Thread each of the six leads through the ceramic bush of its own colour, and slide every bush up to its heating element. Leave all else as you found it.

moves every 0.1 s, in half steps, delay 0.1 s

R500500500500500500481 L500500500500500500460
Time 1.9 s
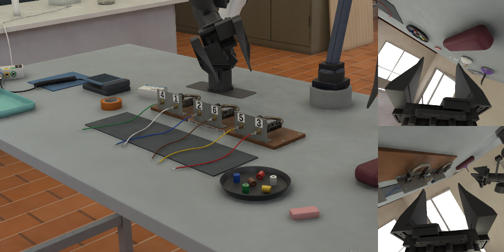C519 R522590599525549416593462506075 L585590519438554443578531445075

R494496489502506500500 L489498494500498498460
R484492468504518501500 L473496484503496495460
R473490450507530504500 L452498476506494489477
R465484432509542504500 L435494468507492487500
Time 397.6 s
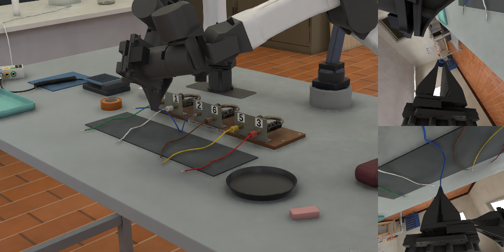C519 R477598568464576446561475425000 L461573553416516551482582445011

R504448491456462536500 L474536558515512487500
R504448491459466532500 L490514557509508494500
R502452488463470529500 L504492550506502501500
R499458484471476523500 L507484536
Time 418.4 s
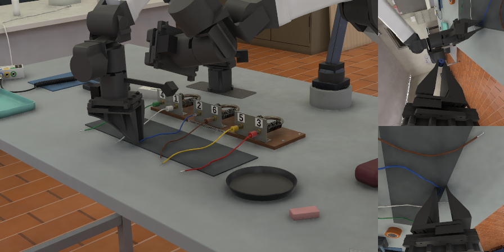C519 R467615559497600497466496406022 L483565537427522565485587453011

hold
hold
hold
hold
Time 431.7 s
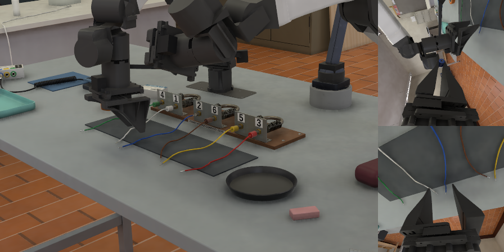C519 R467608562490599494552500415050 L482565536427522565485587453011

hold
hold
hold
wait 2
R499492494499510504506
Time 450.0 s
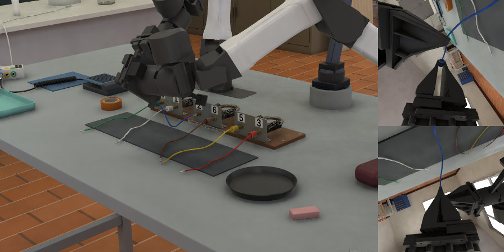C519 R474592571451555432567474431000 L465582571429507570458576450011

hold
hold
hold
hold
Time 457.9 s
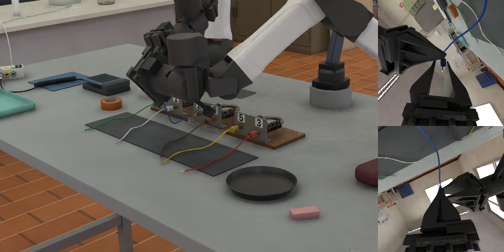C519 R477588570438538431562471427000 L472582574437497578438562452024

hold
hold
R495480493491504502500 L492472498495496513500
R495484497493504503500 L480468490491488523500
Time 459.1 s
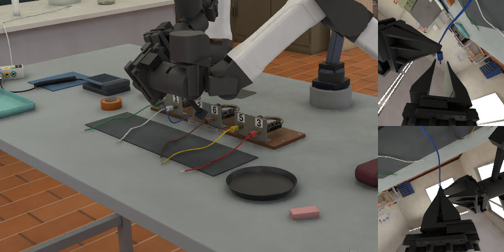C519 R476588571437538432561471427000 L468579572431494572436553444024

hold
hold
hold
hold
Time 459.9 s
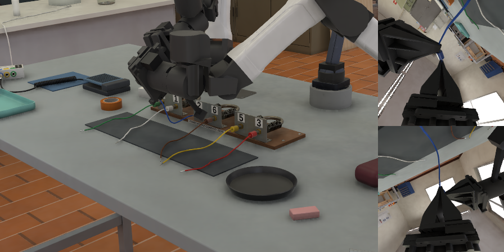C519 R476588571437538432561471426023 L468579572431494572436552443001

R509496496518488493500 L496480497498496508500
R515504499531482488500 L507472487504488503500
R522514502542476484500 L522466474507478495500
R524528513551472480500 L536464462513468488500
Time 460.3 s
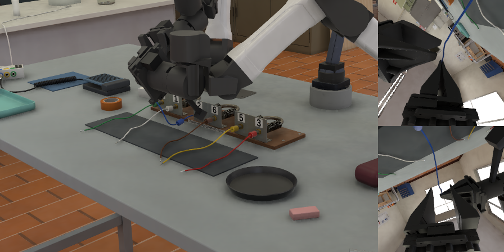C519 R477586570440542432563473427040 L468580571430494571437552442001

R528542524558470477500 L546454456517460485500
R532544533560470475500 L541448447518456483500
R536538536560470475500 L538456442518452481500
R538532536558470475500 L539466438519450477500
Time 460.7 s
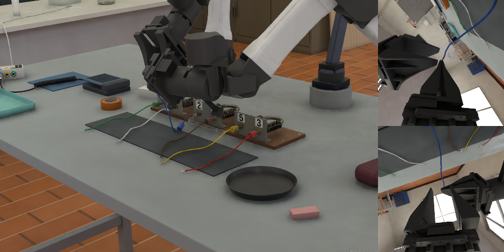C519 R479587570451560436569482430040 L476581568420500560454564438001

R536528536558470475500 L543480437520446471500
R534526535556470475500 L548486436521446467500
R534524535556470475500 L550490435521444466500
R541520531556468475500 L552492433523442466500
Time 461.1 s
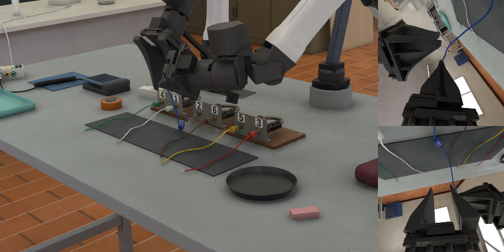C519 R482589571465577446576490436040 L482580561410507543475573436001

R548514526556468475500 L554496433523442466500
R554506517556468477500 L556500434524442464500
R557504511556468477500 L557504432524442462500
R562508506556468475500 L561506433524442462500
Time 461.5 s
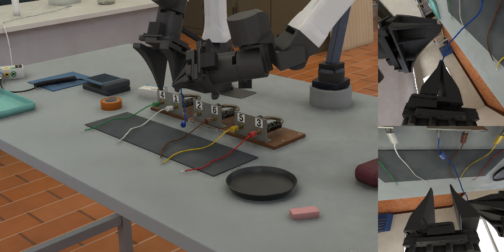C519 R486590571478589461582496444040 L489579555404517522500580440001

R560516506556470475500 L564508433522442462500
R555526509558470475500 L563512439522446464500
R551534512558472475500 L558516446519452467500
R548534516554474476500 L545518458
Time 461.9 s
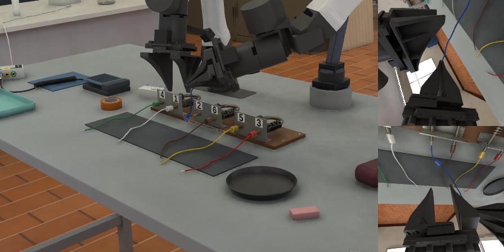C519 R492591567490597478589499454040 L496577548404529503524583450001

R542528517547478479500 L535520468
R535518519
R525508519525488489500
hold
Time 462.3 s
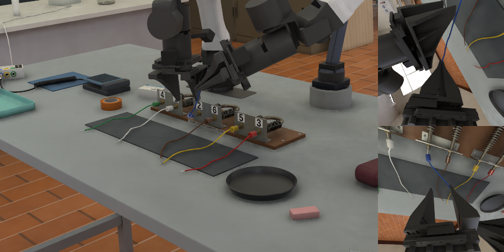C519 R496596566499600496592500462040 L499580545407537496535583456001

L515498485
hold
hold
hold
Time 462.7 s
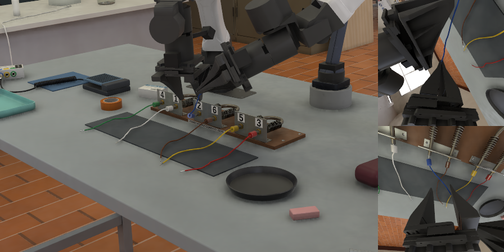C519 R497595568500600500593500463040 L499580545407537495535583456001

hold
hold
hold
hold
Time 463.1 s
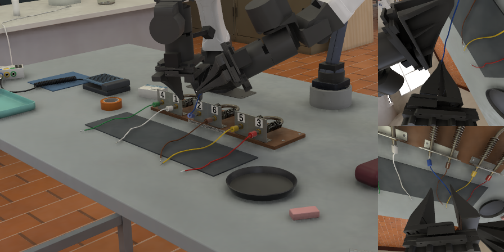C519 R497595568500600500593500463040 L499580545407537495535583456001

hold
hold
R512516500499494496492 L508520481511496498500
R514528503493490496500 L503544474519500498500
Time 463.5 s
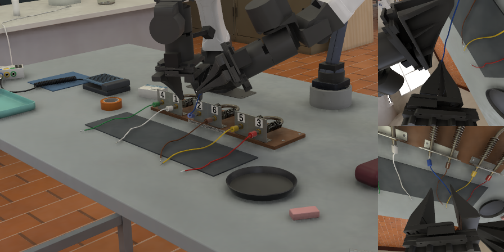C519 R497595568500600500593500463040 L499580545407537495535583456001

R517550507493486496500 L502560460529500498500
R518562510490482498500 L500572449537500499500
R515552497486482499500 L500568449536500501500
R509540484482486500476 L499548455534498505500
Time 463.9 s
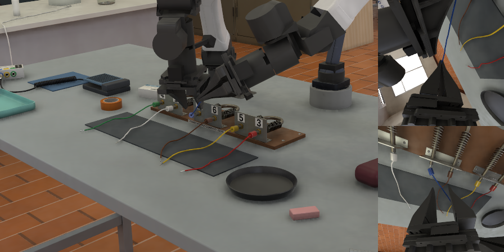C519 R499604573501600505594500467032 L499588540408540499538586465001

R495530473484502499500 L481520463528500512500
R482524470488522498497 L461500470521498517500
R474518478495538495500 L446500475519496518500
R470522488504550493504 L434498483517494518500
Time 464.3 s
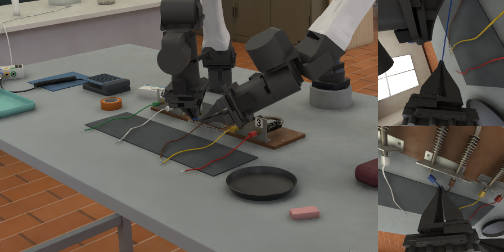C519 R498609573501600504594500467004 L499595538409541507539589477001

R469528504510558490500 L428498492517494518500
R472532519516560489500 L431504500517492516500
R472528529516562489497 L435508507516492513500
R473520531514562491500 L444508507512490511500
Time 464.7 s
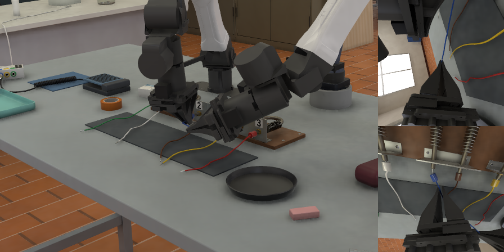C519 R493612574506600506584498445006 L491599539408538510536592485001

R482518531514550493507 L455500499508488510500
R491518527511538494500
hold
R503512515
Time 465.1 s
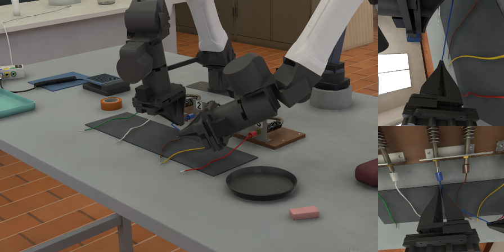C519 R490613576510599507570498428006 L488601542408537511536593490001

hold
hold
hold
hold
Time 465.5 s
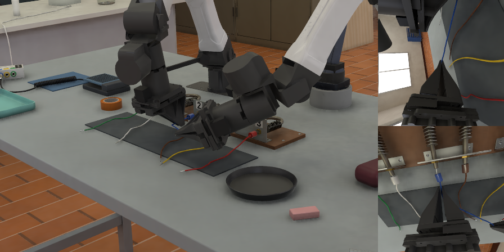C519 R490613577511599507568498426006 L488600542407536511535593491001

hold
hold
hold
R498500508500504500500 L483494482499494506500
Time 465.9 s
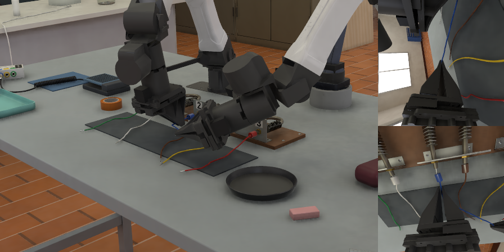C519 R490613577511599507567498426006 L488600542407536511535593491001

R497492504495504503500 L489498485501498504500
R503492505493504503500 L495506487502500500500
R506492509493502503500 L498516487503502496500
R510490512 L499518485501502494500
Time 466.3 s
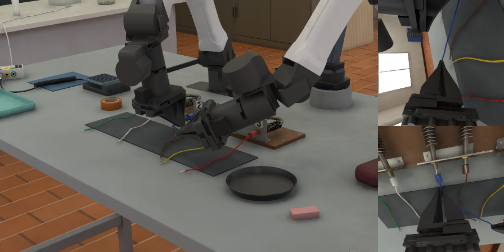C519 R491614577511599507567498426006 L488600542407536512535593491001

R512490513 L500518482
R512490511 L498516477
R511492508 L498516477
R509492508 L498516479
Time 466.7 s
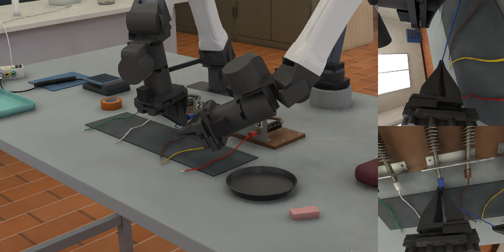C519 R492614579510599506567498426006 L488601542408537513536593491001

R509490506 L498514479499498496500
hold
hold
hold
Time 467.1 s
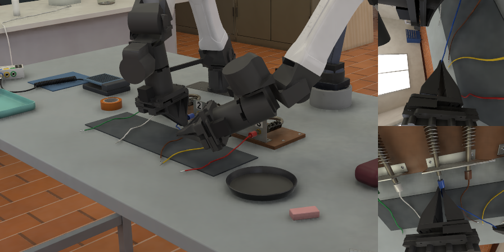C519 R492614579510599506567497426006 L488601542408537513536593491001

L496514481
hold
hold
R508490502495502503500 L497516485499500496500
R510492500493502503500 L498518489501502494500
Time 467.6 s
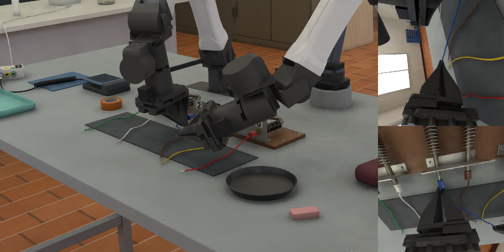C519 R492614579510599505567497426006 L488601542408537513536593491001

R516490503 L498520487
R521490506 L497520485501502494500
R522486511494502501500 L498520481
R526484513 L498520479
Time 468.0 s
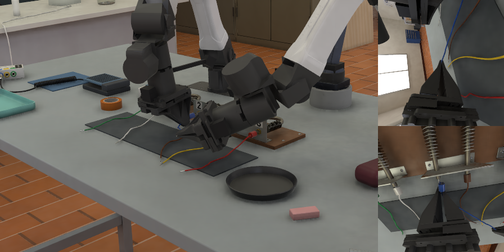C519 R494614579508600503567496426006 L488601542408537514537593491001

R528486524 L498516479
R529490526 L498516481
R529492528
hold
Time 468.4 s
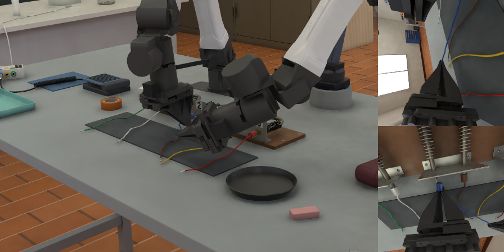C519 R494613578506600497567494426006 L488601541408538515537593491001

R530494533510500490500
hold
hold
hold
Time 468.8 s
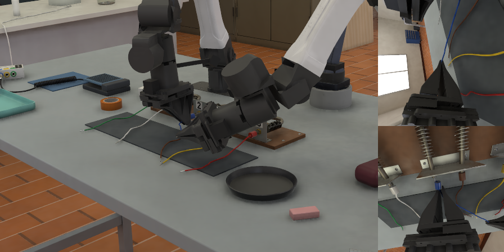C519 R494613577505600496566493426006 L488601541408538515537593491001

hold
hold
hold
hold
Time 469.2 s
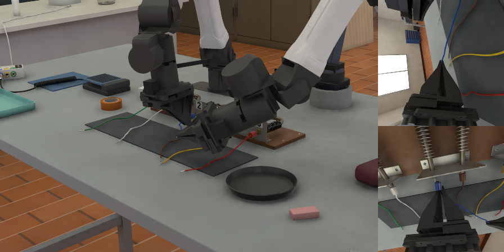C519 R494613578506600497566494425006 L488601541408538515537593491001

hold
R511496516512498492500
R490498498
R478500489513496498500
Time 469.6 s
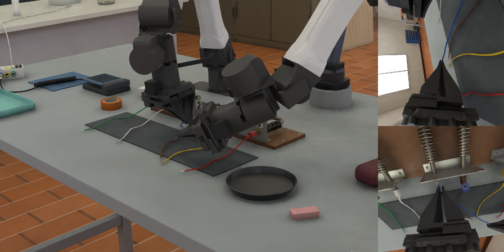C519 R495612579507600500566495425006 L488601540408538514537593491001

R468502487516496499500 L494516489501502496500
R472506496519496498500 L478508496500514498500
R474506507521496498500 L457498501500526502500
L441490509499536506500
